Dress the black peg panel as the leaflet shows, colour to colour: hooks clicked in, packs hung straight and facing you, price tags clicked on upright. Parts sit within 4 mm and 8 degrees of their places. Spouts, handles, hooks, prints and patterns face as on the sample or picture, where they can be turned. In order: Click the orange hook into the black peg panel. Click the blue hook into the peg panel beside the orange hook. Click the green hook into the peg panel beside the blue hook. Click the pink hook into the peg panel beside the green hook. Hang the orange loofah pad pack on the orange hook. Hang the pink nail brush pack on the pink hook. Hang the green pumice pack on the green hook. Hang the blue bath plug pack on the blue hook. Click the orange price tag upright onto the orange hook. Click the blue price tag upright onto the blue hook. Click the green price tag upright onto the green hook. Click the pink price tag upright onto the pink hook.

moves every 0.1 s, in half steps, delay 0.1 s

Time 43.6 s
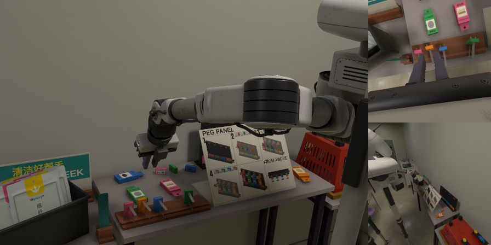C520 R476625506478588543589500545018e536545409

R498558497500498500500
R494590495500496500500
R493608493500494500500
R497600495
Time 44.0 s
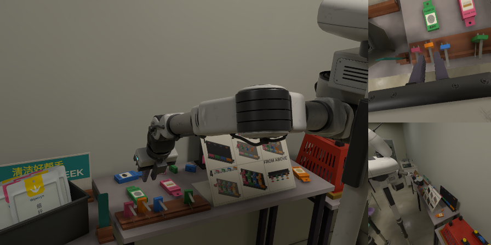C520 R475644505477588542588500548018e532552410

R500576497
R500540500
R499514498
hold
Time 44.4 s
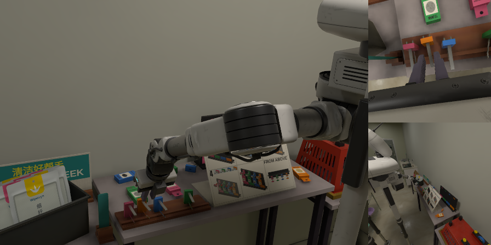C520 R475651505477588542588500548018e529558411

hold
hold
R497514507
R493528515
R491538518
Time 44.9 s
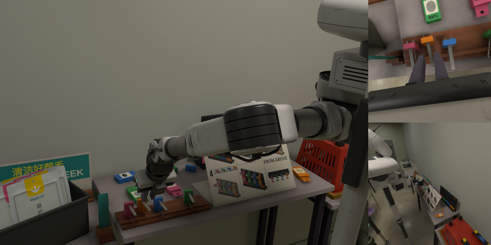C520 R474654506477588542588501548018e528559412

R489540520
R490538517
R491532516
R496518508
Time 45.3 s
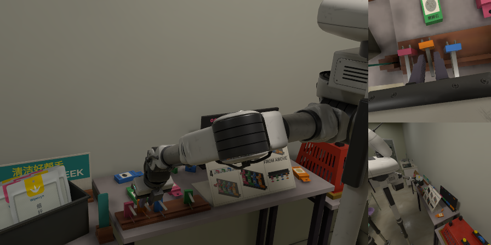C520 R472661509477588542588501548018e524565416

hold
R499500498
R500500500500500500482
hold
hold
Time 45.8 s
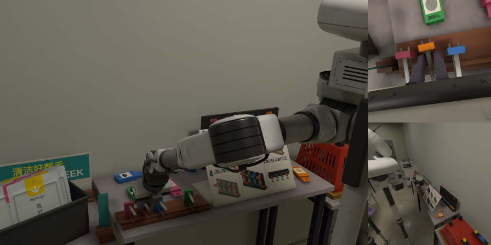C520 R472662510476588542588501548018e524566416

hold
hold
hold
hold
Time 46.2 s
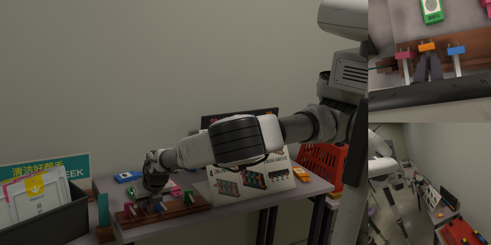C520 R472662510477588542588501548007e524566416

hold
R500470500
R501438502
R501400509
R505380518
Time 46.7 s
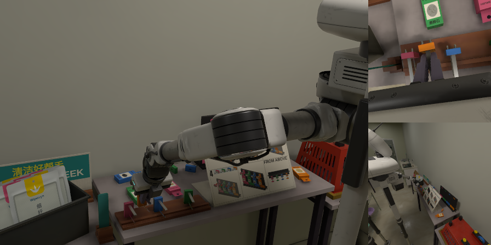C520 R472651510476588542588501548008e525559415

R507366524
R511368529500502500500
R520372542e513446508
R532382556e505474507
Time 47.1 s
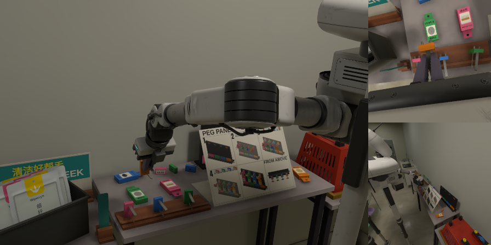C520 R475624517477588542588501547007e529544416

R552400571502502499500e490498514
R565420584e481496528
R578442594500502500500e466502543
R583460598e461498559
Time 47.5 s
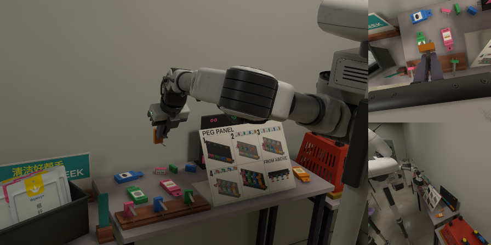C520 R490606536477587543589500546007e526543421

R590474601e453510569
R592482601501502502500e455500582
R595490602e459490595
R594494600e457506603
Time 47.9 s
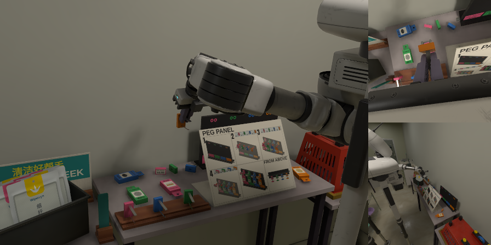C520 R508603556477587543589501546007e517543438

R596498599502502499500e461512612
R597498598e471500620
R600498594
R604498591e493490629
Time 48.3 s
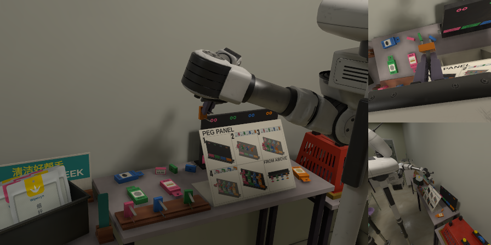C520 R529602576477587544589501545007e511542462

R607500587e495518633
R610502584500502500500e503522634
R614506577
R618506569
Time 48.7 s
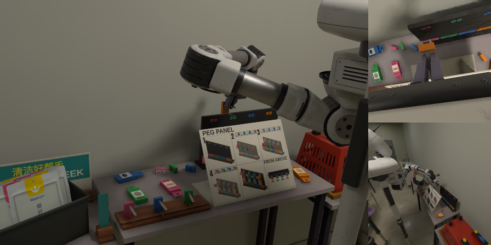C520 R551603593477587544590501544007e512544489

R623510561
R623516558502502499500
R622524559
R618532561
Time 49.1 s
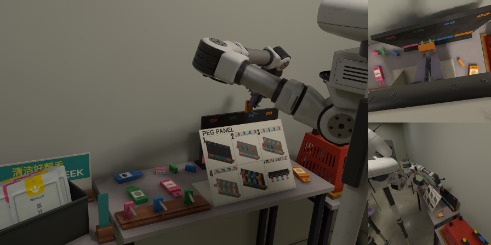C520 R576607605478586545590500544007e521544514

R613540565501502502500
R606548565
R587552559
R563552549
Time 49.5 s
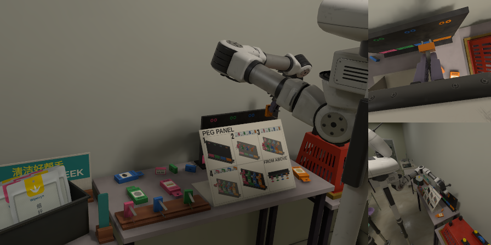C520 R595615616477586546590501543007e537550535

R529550538
R506546530
R497530517
R497512507
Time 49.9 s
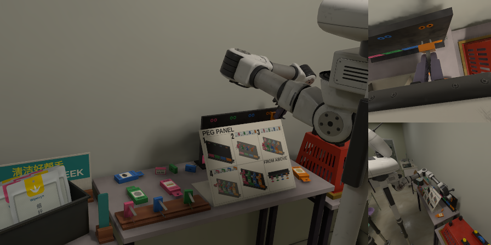C520 R598624623478586546590500543007e541556541

hold
hold
R501500502
R503498505
R504496509
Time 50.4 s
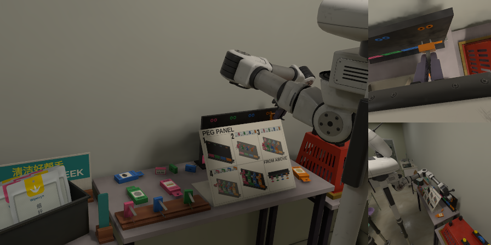C520 R599624623478586546590500543007e542556541

R501496512
R496498512
R495500511
R495500511
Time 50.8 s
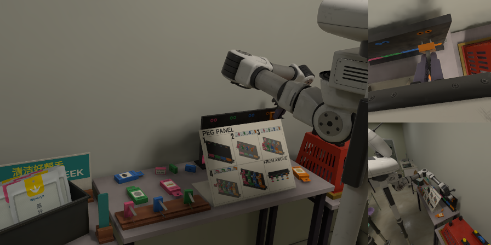C520 R598623626478586546590500543007e542556542

R495500511
R494500512
R494500512
R495500511
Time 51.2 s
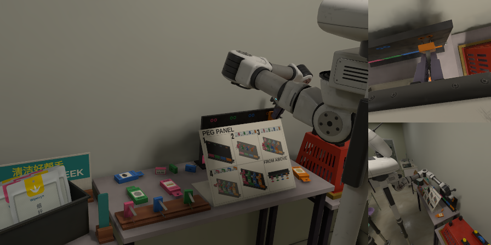C520 R597623628478586546590500543007e543557542

R495500511
R495500511
R494500512
R495502513
